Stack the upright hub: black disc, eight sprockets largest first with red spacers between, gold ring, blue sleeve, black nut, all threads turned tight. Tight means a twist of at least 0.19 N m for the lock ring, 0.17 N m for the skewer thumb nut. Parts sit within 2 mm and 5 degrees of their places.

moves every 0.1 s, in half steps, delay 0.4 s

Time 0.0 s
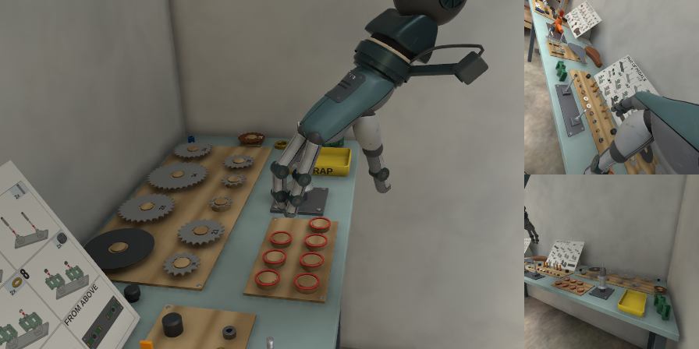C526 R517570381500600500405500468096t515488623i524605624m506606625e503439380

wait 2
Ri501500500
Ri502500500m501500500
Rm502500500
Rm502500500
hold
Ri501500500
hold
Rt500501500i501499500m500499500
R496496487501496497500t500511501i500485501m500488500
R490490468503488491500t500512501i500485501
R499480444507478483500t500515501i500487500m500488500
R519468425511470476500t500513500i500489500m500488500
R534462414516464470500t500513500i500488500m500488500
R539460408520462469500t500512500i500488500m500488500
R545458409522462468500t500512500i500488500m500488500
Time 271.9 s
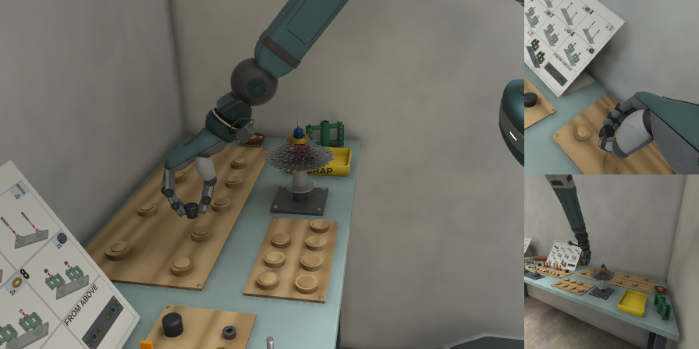C526 R467605448497599487400498508017t515530624i523563625m506562626e561493462

R569460573499514498500i500496499
R569462575501514497500
R569464575501516497500
R569468575499518498500
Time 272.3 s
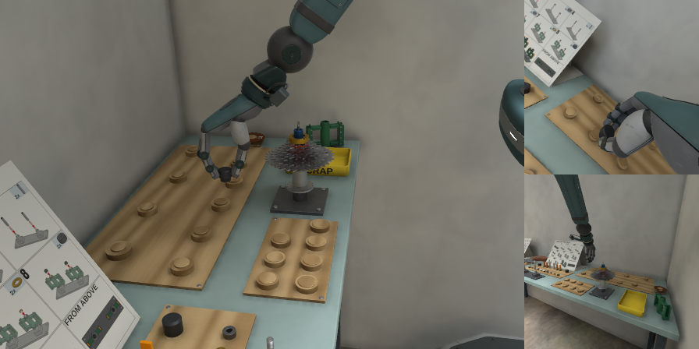C526 R480597460496599487401498515017t515530624i523562625m507562626e570483466

R570468577500518500500
R570470577502518499500
R566470572501518497500
R559476563499516498500
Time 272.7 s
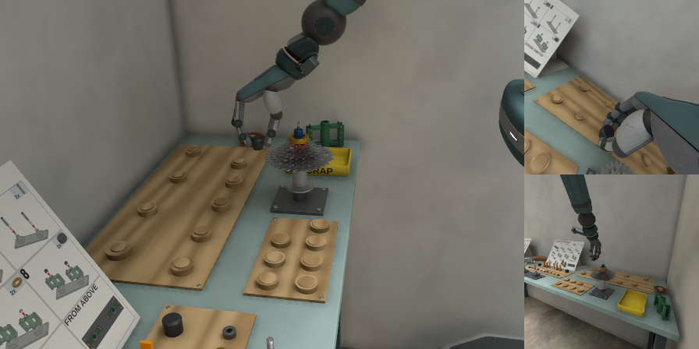C526 R495589475495599488404499527018t515529624i524562625m507562625e584474471

R539496544499512498500
R518516526
R506518513501502497500t500508498i499497499m499496499
Rt500506498i499498499m500497499
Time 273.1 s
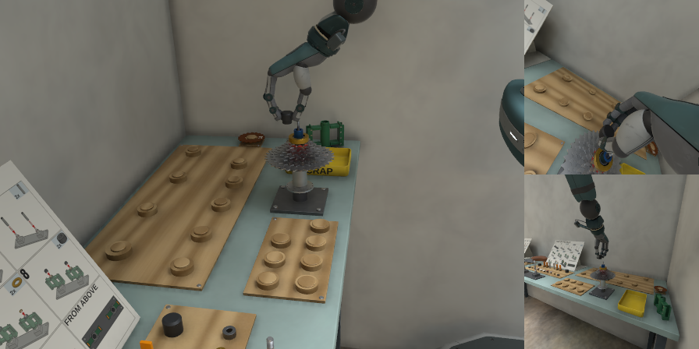C526 R509582489493599488408498539018t515529624i524562625m507562625e598467474

hold
hold
Rt500508498i500497499m500496498
Rm499495498
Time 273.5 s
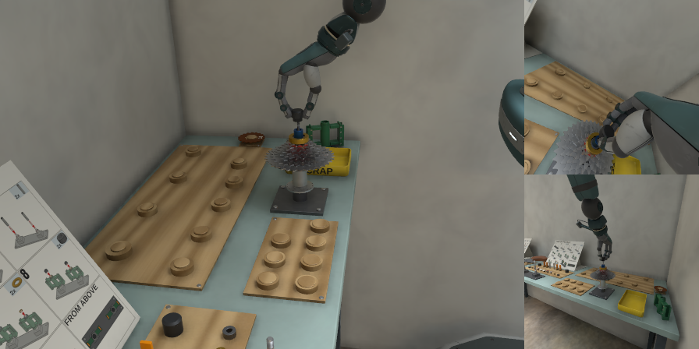C526 R513584494494599489410499543018t515529624i524562625m506562626e600467475

hold
R500500500503496501500
R500500500504494501500
R500500500506494498500
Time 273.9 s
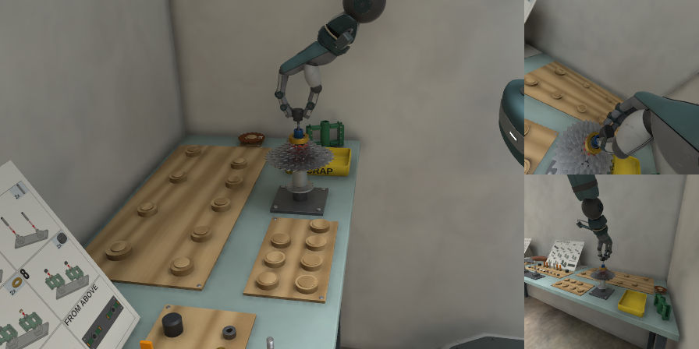C526 R513584494494599489410499543018t515529624i524562625m507562625e600467475

R500500500504494499500
R499500498504494499500
R499500498504494499500
R500498500504494499500
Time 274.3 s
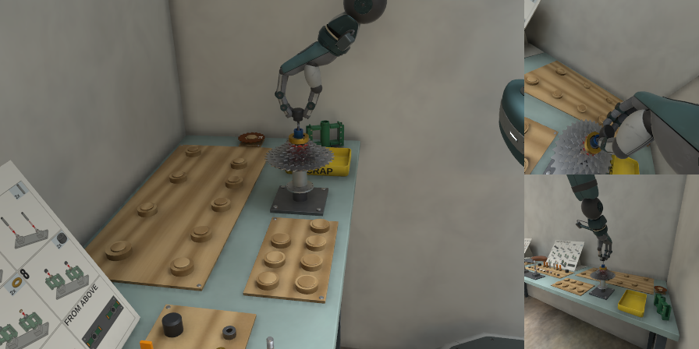C526 R513584494494599491408498540018t515529624i524562625m506562625e600467475

R498500501504494499500
R498502501
hold
R500502500
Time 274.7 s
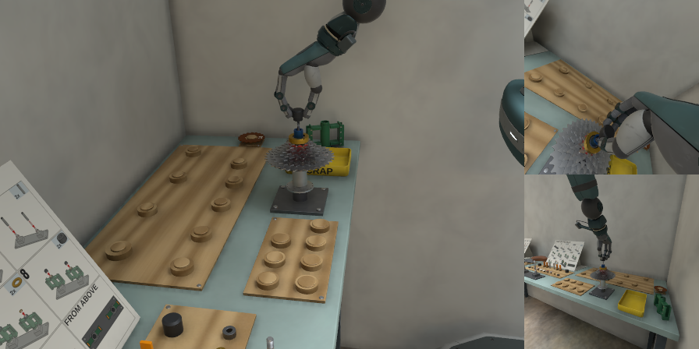C526 R513584494495600493407498536018t515529624i524562625m506562625e600467475

R502502499
R502502499
R502502499
R501502502
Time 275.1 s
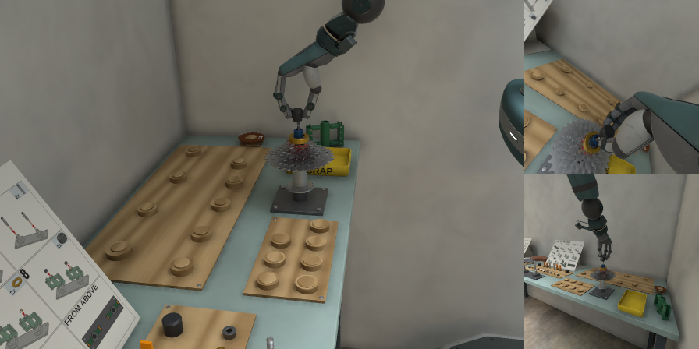C526 R513584494496600495406498534018t515529624i524562625m506562625e600467475

R501502502
R500502500
R500506500
R500512500
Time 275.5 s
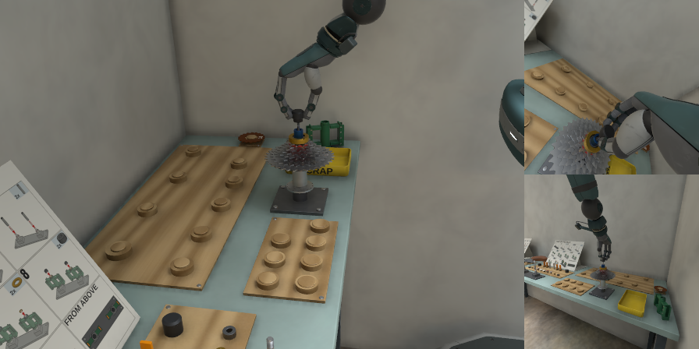C526 R513585494496600495406498534018t515529624i524562625m506562625e599467475

R500516500
R498516501
R498510501
R500504500
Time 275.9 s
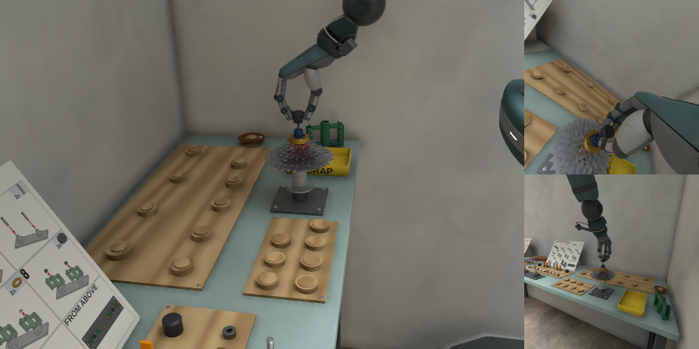C526 R513586494496600495406498534018t515529624i524562625m506562625e599467475

Rt501510498
Rt501509498
hold
Rt501504499i499498500m500498499
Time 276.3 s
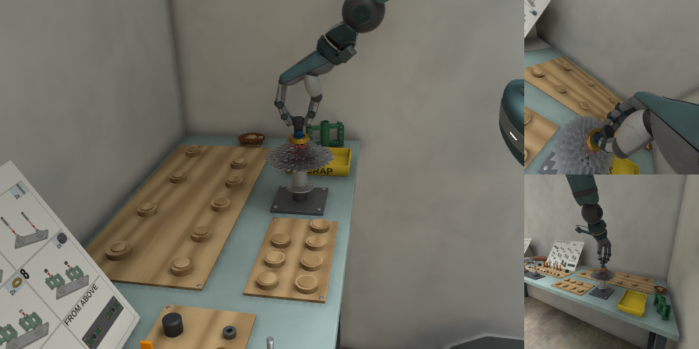C526 R513589494496600495406498534018t515529624i524562625m506562625e596468476

Rt499500500i500499500m500499500
Rt500498500i500502500m500502500
Rt500496500i500504500m500504500
Rt500491500i500510500m500512500
hold
Rt500495500m500507500
Rt501499500i500503500
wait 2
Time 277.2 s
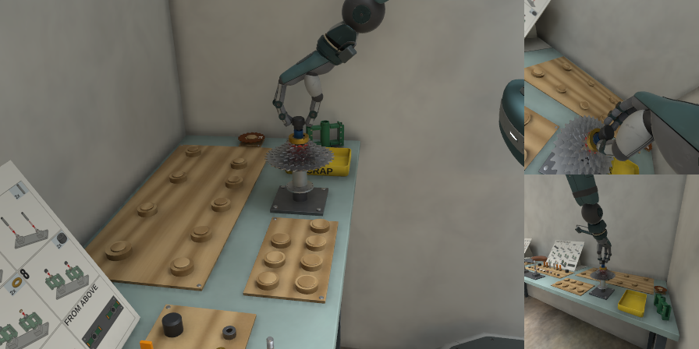C526 R513589494496600495406498534031t515523624i524569625m506569625e596468476

R496500501504496499500
R488502502509486495500
R482502495511482495500
R477500486506486498500
R474498485502492499500
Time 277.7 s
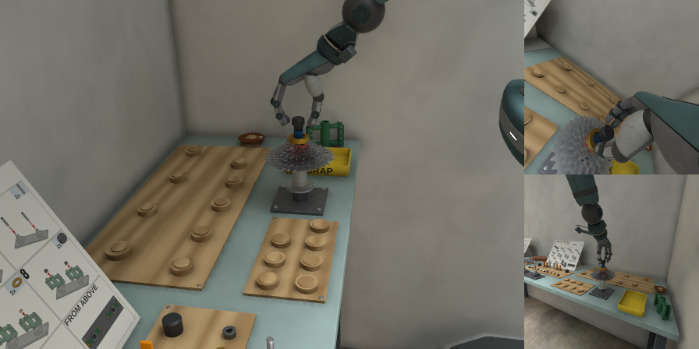C526 R513589494496600496406498533038t515520624i524573625m506573625e596468476

R467500494t500503500
R464500507t501505500
R468500518501502502500t499509500
R479500525501504502500t495512499
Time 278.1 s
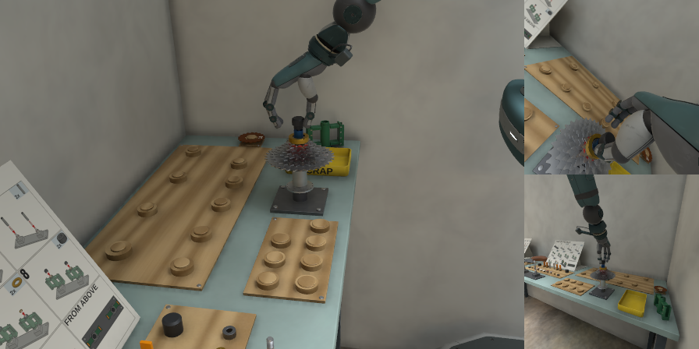C526 R509589493499600500403499523042t515516625i524573625m506573625e593469476

R492500530500506500500t492511499
R508500527500506500500t490508499
R524502518500506500500t490502499
R531502505t493497500
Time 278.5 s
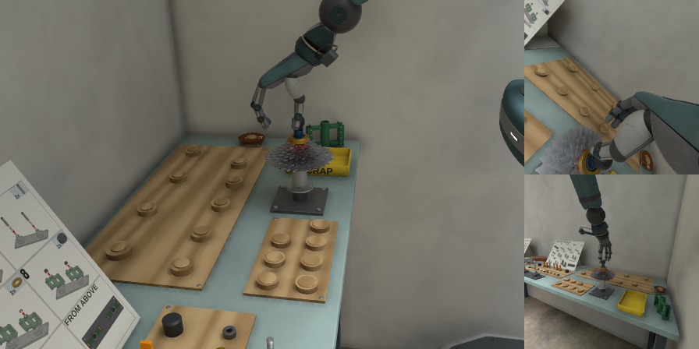C526 R503589495499600500403499524041t525518625i524573625m506573625e589471477

R534502496t494493500
R531502486500498500500t498489501
R522502476500496500500t502488502
R506502473500494500500t504489502
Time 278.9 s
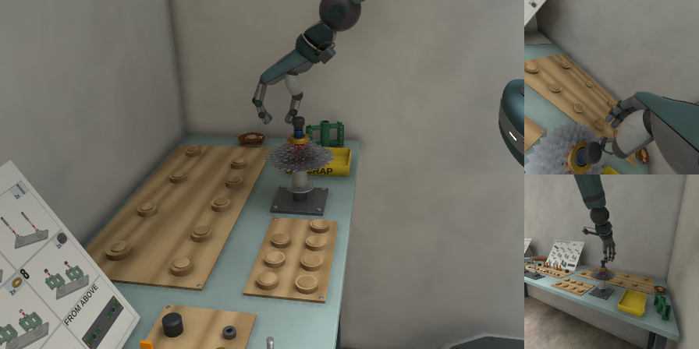C526 R505589499499600500404499528027t514531623i524573625m506573625e590471478

R492502473500494500500t507493501
R480500481500496500500t509497501
R470500492500498500500t510501501
R468500504t509506500
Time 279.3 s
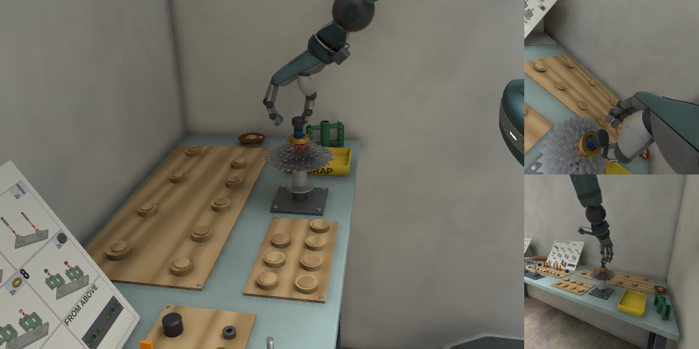C526 R510589496499600500404499526037t506521623i524573625m506573625e594469477

R469500514500502500500t506510500
R478500524500504500500t501514499
R492500530501506502500t497515499
R508500527501506502500t492512499
